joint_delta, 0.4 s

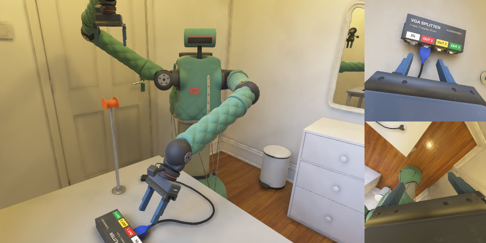R joints 13 123 18 112 -47 103 -151, 485 -491 569, 0 0 -100, 0 -100 0, 110. L joints 93 -8 -114 44 116 -41 -11, 1024 -314 66, 32 -47 -82, -83 -56 0, 60. Torso joints 554. Camera 1591 -264 552, -94 9 -32, 9 100 0

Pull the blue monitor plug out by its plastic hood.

R499500500499500500499500 L494496505488502496487496
